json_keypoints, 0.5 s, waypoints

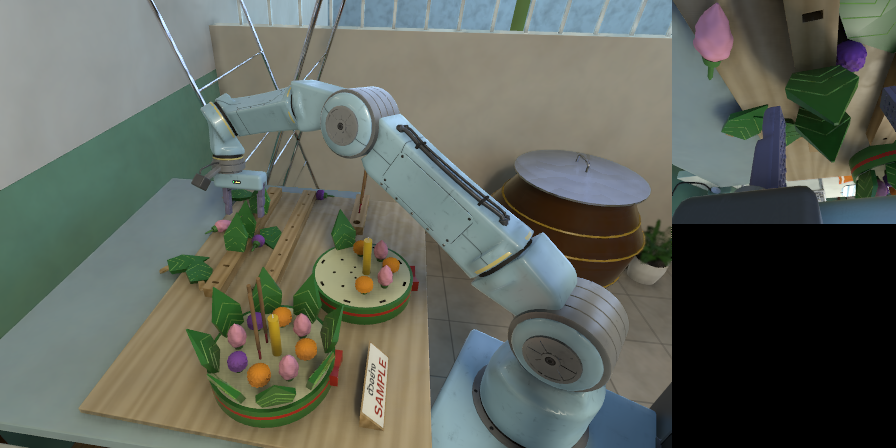R 719 -14 97, -9 19 -98, -90 -44 -1, 62. Base. Camera 121 448 547, 47 -68 -56, -82 -57 1
{"arm": {"points": [729.3, -37.2, 213.9, 755.6, 3.6, 96.7, 682.1, -32.6, 96.3]}, "base": [0.0, 0.0, 0.000]}

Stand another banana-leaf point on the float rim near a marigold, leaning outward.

{"arm": {"points": [727.4, -32.2, 180.4, 753.2, 7.7, 62.8, 679.4, -27.9, 63.1]}, "base": [0.0, -0.1, 0.000]}
